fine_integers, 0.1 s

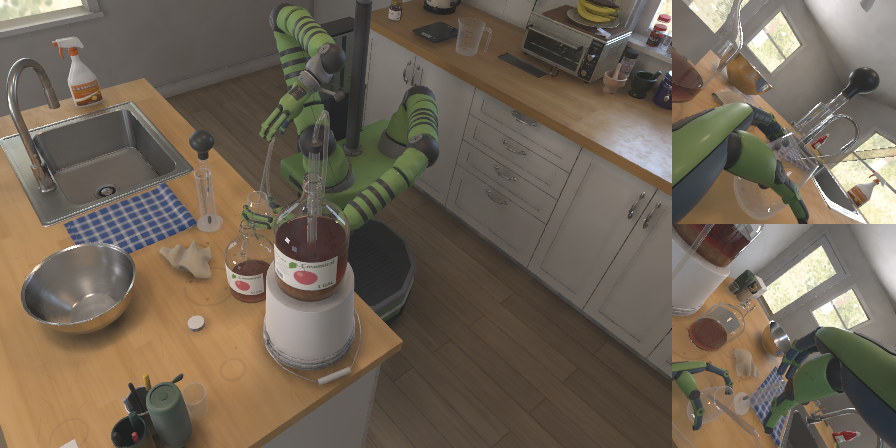R 162 -459 311, -30 -36 -88, 37 -90 24, 57, tips 15 5 146, 23 77 144, 6 77 144. L 159 -526 74, -99 -14 -9, -13 98 -16, 81, tips 15 10 143, 23 -85 144, 7 -88 143. Camera 1195 -1095 1125, -55 47 -69, 61 79 5
16170,-45928,31119,27362,4718,-5228,5721,1499,476,14558,2269,7688,14390,623,7706,14376,15855,-52632,7417,-102,-16651,2279,8116,1518,955,14316,2316,-8545,14376,669,-8776,14348

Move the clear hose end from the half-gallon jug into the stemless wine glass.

17011,-48028,32116,27494,4561,-4874,5722,1511,454,14556,2271,7665,14387,614,7662,14310,15778,-52626,7206,-114,-16659,2279,6600,1418,555,14416,2316,-8145,14376,669,-8576,14348
